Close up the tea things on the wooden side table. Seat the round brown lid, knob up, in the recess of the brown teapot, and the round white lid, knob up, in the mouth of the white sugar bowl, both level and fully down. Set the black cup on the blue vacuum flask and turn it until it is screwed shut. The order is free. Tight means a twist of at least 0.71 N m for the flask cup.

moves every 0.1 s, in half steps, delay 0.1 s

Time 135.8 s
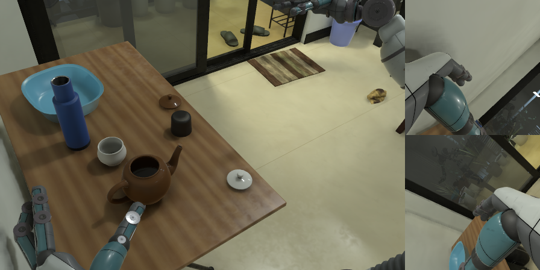C544 R570607508402510484486522597119t521486652i530630654m506630655e694654415 L465609328496498600596526505119t521513652i530370654m506370654e570616194

hold
Ri499500500m500498500
Ri497500500m500476498
Ri494500500m501446482
Ri493500499m502433454
Rm502451448
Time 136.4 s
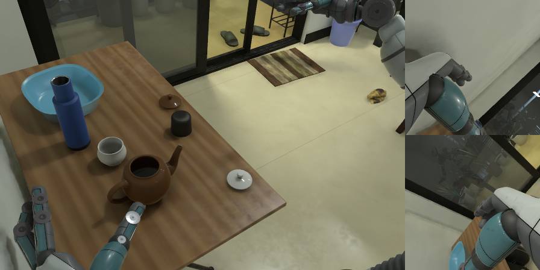C544 R570607508402510484486522597103t521486652i526629653m506589645e694654415 L465609328496499600596526505119t521513652i530370654m506370654e570616194

Rm502478462
hold
Rm501498492
Ri499499500m500500494
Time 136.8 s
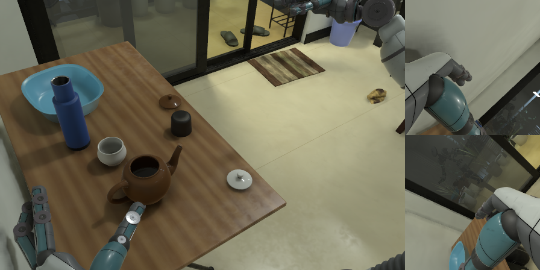C544 R570607508402510484486522597083t521486652i522625654m509554597e694654415 L465609328496499600596526505119t521513652i530370654m506370654e570616194

R499510489501500497500t500503501i499496500
R495526471503498492500t500507501i500493500
R494546450506498484500t500510501i500493499e526494466
R492560433508498479500t500511501i500493499e554474470
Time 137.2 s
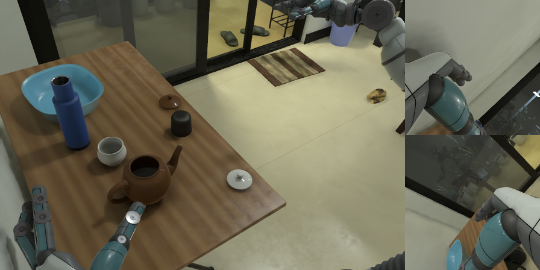C544 R570611504402514483486521597074t522491653i521617656m508554593e695654413 L465609328496499600596526505119t521513652i530370654m506370654e570616194

R490570423510496475500t500510500i500493499e576456477
R489574421510496473500t500510500i500492500e572452484
R486578429510496473500t500511500i500490500e557456495
R481586436510496471500t500511500i500489500e529480491
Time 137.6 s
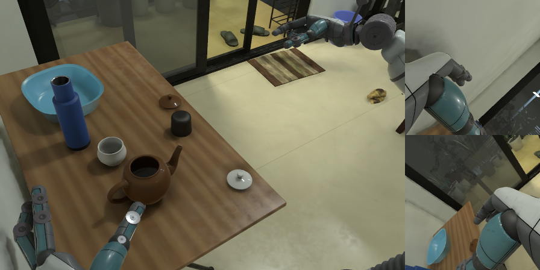C544 R567628487407534483488516598054t522506653i522606655m508554593e710646407 L465608328496498600596526505119t521513652i530370654m506370654e570616194

R474590441510494469500t500511500i500489500e506498493
R471586443510494469500t500510500i500489500e500500504
R470584441510496469500t500510500i501489500e492506502
R469582435510496471500t500509500i500495500e492506506
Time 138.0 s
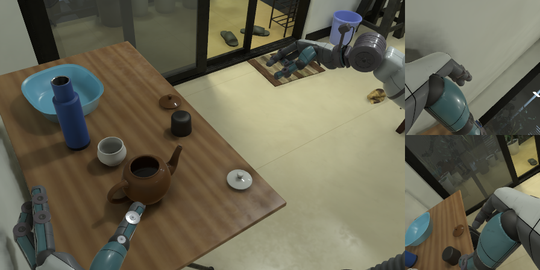C544 R562647475417554484488512599034t522519653i522592655m508554593e710646405 L465609328496499600596526505119t521513652i530370654m506370654e570616194

R471576425510496473500t500509500i500496500e490508498
R477572418508496474500t500504499i501493499m500500499e497502504
R483566413507496477500t500499500i500498500m500500501e497504493
R487562411507496477500t500501500m500500501e497502499
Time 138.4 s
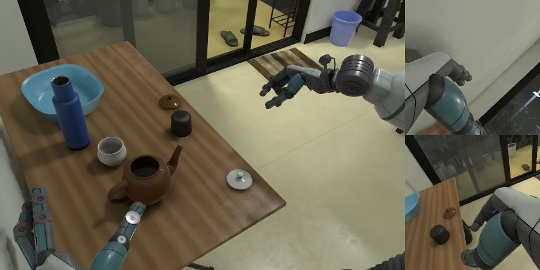C544 R558660462427567486488508599024t522526653i523587654m508554592e708647404 L465609328496498600596526505119t521513652i530370654m506370654e570616194

R492562409507496477500t500503500i500498500e497504493
R494560408508496479500t500512498i501489498m500500497e499502503
R503564408508496479500t500501500i500501500m500501500e500502496
R508562410506496480500t500499500m500500501e501498506
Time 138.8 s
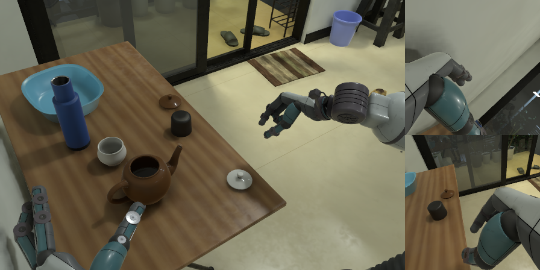C544 R557674443438578489487504599016t522532652i523581654m508554591e708648402 L465609328496499600596526505119t521513652i530370654m506370654e570616194

R502564420505496478500m500500502e486508509
R485568436507496477500e461526503
R470564459506496480500e446538493
R463550478504498485500e445536495
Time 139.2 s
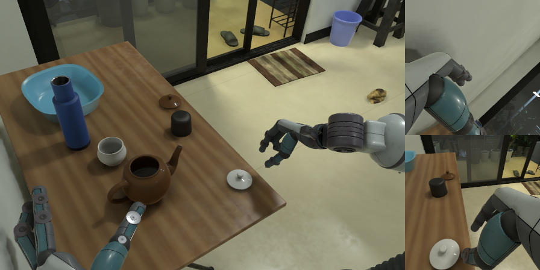C544 R555689428452587493485500599023t521528653i522588655m509554593e702652401 L465609328496499600596526505119t521513652i530370654m506370654e570616194

R472530491502498490500e461524501
hold
hold
hold
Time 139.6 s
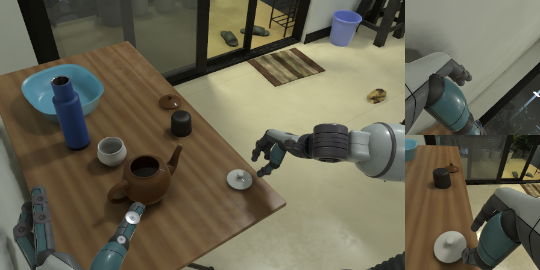C544 R552693427456590493485500599023t521528653i522588655m509554593e696655401 L465609328496499600596526505119t521513652i530370654m506370654e570616194

hold
R480506496t500502500i500498500
R462514494t500500501i499500500e462518518
R447518492t500504500i500496500m500500499e448524527
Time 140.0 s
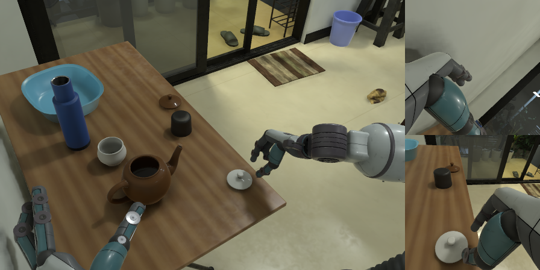C544 R550694426456589493485500599022t522529653i523587655m509554593e696656401 L465609328496499600596526505119t521513652i530370654m506370654e570616194

R448520494t500501500i500499500m500500499e448520536
R461520492m500501500e461516521
R476520496t500504499i500496499m500500499e477508511
R490520498t500501500i500499500m500500501e493504499
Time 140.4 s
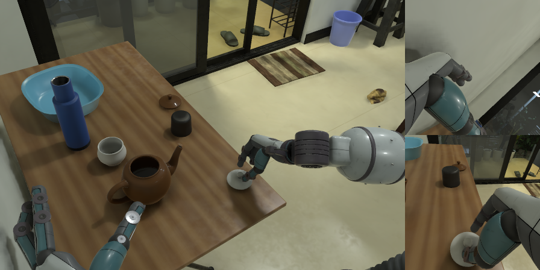C544 R541698425456590493485500599020t522530653i522586655m509555592e686660406 L465609328496499600596526505119t521513652i530370654m506370654e570616194

R496518500t500504500i501496500e499502498
Rm500500501e502500499
Rt499503500i500496500
R500498500t500503500i500496500
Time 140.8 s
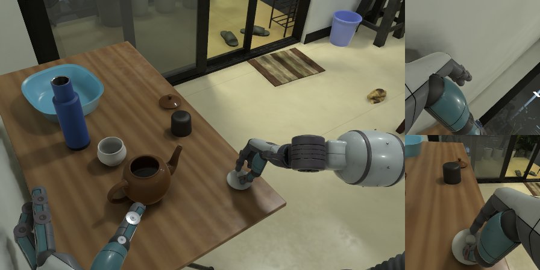C544 R540701425456589493485500599014t522534653i523582655m509554593e685661406 L465609328496499600596526505119t521513652i530370654m506370654e570616194

Rt500503500i500496500
Rt500503500i500496500
Rt500503500i501496500
Rt500503500i501496500
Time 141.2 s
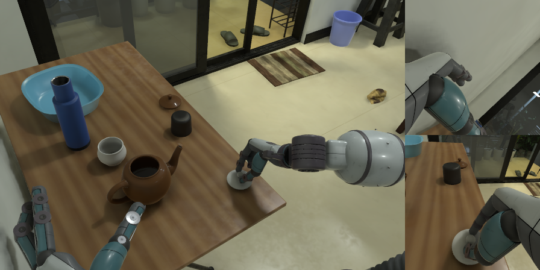C544 R540701425456589493485500599008t522538653i523578655m509554593e685661406 L465609328496498600596526505119t521513652i530370654m506370654e570616194

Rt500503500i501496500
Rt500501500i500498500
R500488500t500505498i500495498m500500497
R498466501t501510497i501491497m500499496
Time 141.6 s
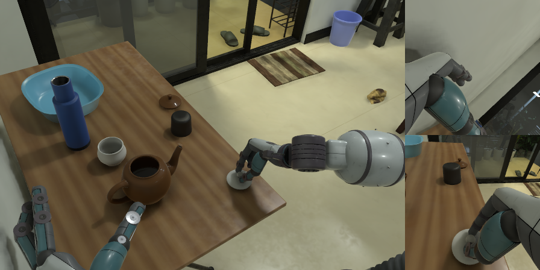C544 R540700425456590493485500599006t522539653i524575655m509554592e685661406 L465609328496499600596526505119t521513652i530370654m506370654e570616194

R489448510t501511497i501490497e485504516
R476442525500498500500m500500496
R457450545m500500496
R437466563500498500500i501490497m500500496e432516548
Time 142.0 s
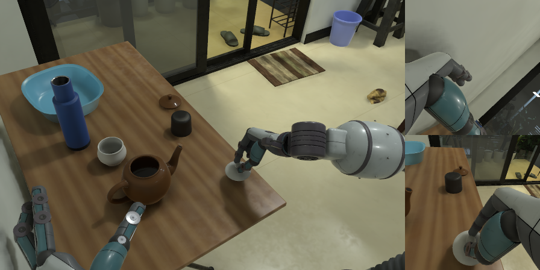C544 R536689429456589493484500599002t521541652i524573654m509554587e679662411 L465609328496498600596526505119t521513652i530370654m506370654e570616194

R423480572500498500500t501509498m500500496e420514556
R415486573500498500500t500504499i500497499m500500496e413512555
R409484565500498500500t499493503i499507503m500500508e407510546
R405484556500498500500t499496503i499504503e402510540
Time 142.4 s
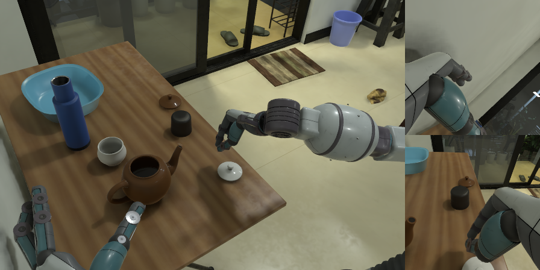C544 R521686442456589492483500598000t522548651i525566652m509554583e666664419 L465609328496499600596526505119t521513652i530370654m506370654e570616194

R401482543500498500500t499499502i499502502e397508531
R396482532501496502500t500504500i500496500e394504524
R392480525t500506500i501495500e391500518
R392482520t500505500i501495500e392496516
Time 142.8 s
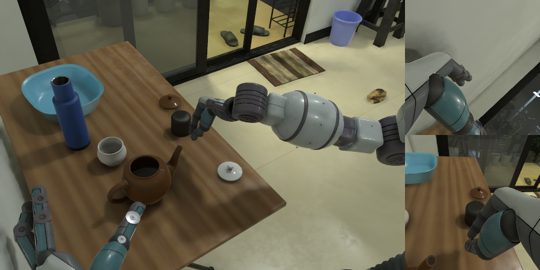C544 R501682450456589491481500598000t521547653i525569655m509554593e645666426 L465609328496499600596526505119t521513652i530370654m506370654e570616194

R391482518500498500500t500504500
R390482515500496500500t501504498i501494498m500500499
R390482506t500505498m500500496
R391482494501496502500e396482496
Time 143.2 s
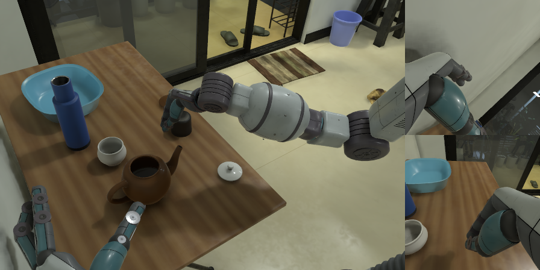C544 R479679454457590490479501598000t522549653i525565655m509554592e623664428 L465609328496499600596526505119t521513652i530370654m506370654e570616194

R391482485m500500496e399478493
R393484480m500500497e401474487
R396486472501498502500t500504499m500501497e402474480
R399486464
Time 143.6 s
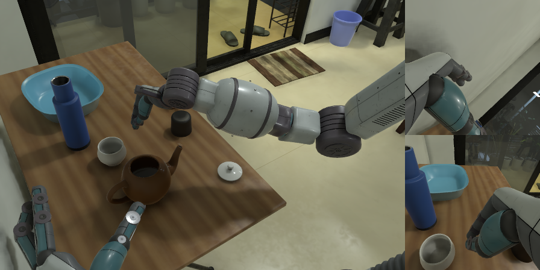C544 R454675451456589490477500597000t521549653i525566655m509554587e597658426 L465609328496499600596526505119t521513652i530370654m506370654e570616194

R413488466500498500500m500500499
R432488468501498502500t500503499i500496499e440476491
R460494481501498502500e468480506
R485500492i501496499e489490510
